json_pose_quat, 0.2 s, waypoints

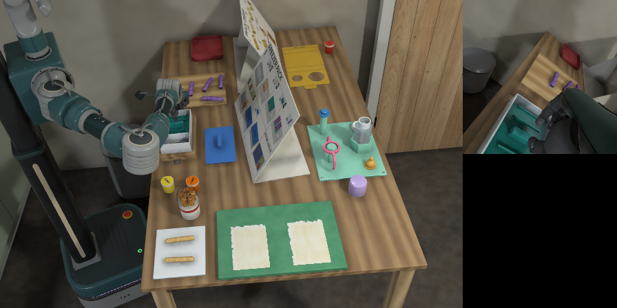R 413 -84 887, 0 1 -100, 37 93 1, 10, tips 15 29 124, 15 64 126, 7 43 74, -10 40 66, -22 39 59. Base. Camera 161 -1414 1995, 22 67 -71, 92 -39 -8
{"arm": {"position": [0.413, -0.084, 0.887], "rotation": [0.001, 0.189, 0.982, 0.005], "gripper": 0.010, "thumb": [0.015, 0.029, 0.124], "index": [0.015, 0.064, 0.126], "middle": [0.007, 0.043, 0.074], "ring": [-0.010, 0.040, 0.066], "little": [-0.022, 0.039, 0.059]}, "base": [0.000, 0.000, 0.000]}

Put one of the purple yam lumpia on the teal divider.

{"arm": {"position": [0.483, -0.043, 0.906], "rotation": [0.000, 0.227, 0.974, 0.006], "gripper": 0.016, "thumb": [0.015, 0.025, 0.124], "index": [0.015, 0.068, 0.125], "little": [-0.021, 0.039, 0.059]}}
